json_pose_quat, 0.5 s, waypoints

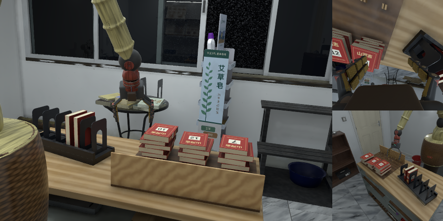R 582 -278 197, 37 3 -93, -25 97 -6, 124. Base. Camera -595 -602 588, 95 15 -27, 17 -98 5
{"arm": {"position": [0.582, -0.278, 0.197], "rotation": [0.191, -0.129, 0.973, -0.008], "gripper": 0.124}, "base": [0.000, 0.000, 0.000]}

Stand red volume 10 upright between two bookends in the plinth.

{"arm": {"position": [0.569, -0.369, 0.169], "rotation": [0.438, 0.035, 0.898, -0.027]}}
